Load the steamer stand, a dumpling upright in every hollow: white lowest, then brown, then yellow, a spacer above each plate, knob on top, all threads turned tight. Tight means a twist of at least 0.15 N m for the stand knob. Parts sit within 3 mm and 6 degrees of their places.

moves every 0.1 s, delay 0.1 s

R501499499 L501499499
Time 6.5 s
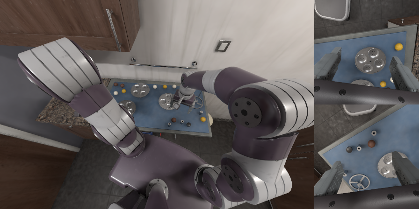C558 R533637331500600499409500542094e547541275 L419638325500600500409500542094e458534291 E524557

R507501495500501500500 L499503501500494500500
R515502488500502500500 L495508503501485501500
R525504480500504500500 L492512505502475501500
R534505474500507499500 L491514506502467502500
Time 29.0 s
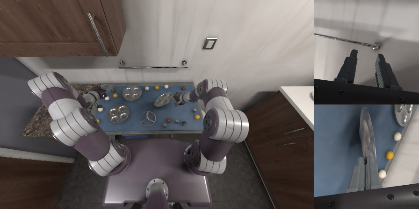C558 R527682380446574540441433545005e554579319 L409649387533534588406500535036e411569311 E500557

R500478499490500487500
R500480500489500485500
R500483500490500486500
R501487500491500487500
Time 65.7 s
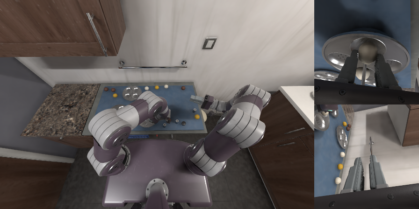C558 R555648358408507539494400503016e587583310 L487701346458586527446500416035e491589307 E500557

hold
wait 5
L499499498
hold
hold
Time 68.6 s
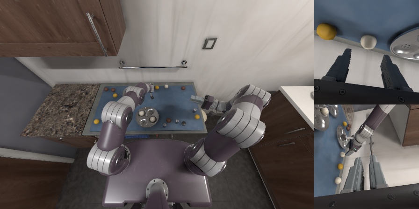C558 R555648358408507539494400503016e587583309 L472696428484571568402500478059e469611334 E500557

L497500503
hold
hold
L498505503500500500497
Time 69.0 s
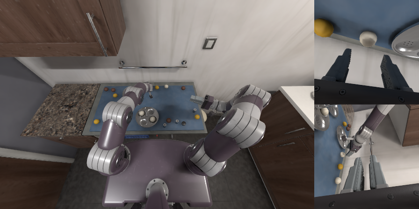C558 R555648358408507539494400503016e587583309 L472696429485571569402500479059e468612335 E500557

L497511507
L496515511501501500497
L496517513
L496517512501500499497
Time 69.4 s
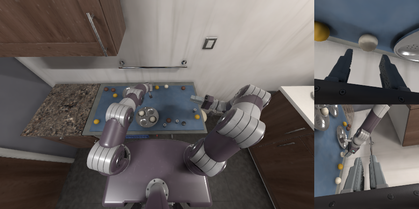C558 R555648358408507539494400503016e587583309 L471702434485571569402499479053e468621338 E500557

L496515511
L497511508500500500497
L498507505
hold
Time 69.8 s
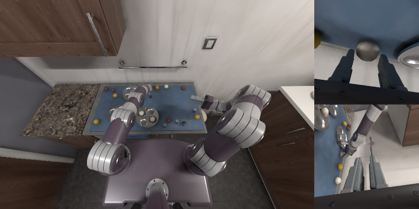C558 R555648358408507539494400503016e587583309 L470708438485571569402500479047e467630340 E500557

L499500500
hold
hold
hold
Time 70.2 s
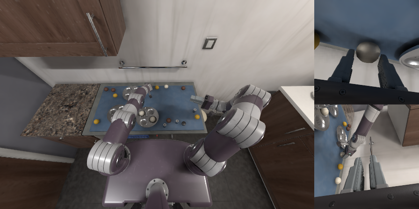C558 R555648358408507539494400503016e587583309 L470708438485571569402500479047e467631340 E500557

L499499498501500500497
L499499498501500500496
hold
L499498498500500500497
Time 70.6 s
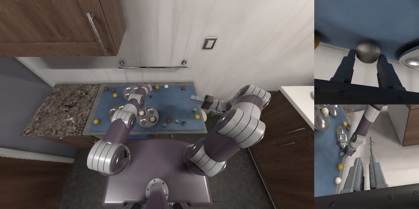C558 R555648358408507539494400503016e587583309 L470708438485570569402500479043e467632339 E500557

hold
hold
hold
L499499498500500499497
L499499498500500499496
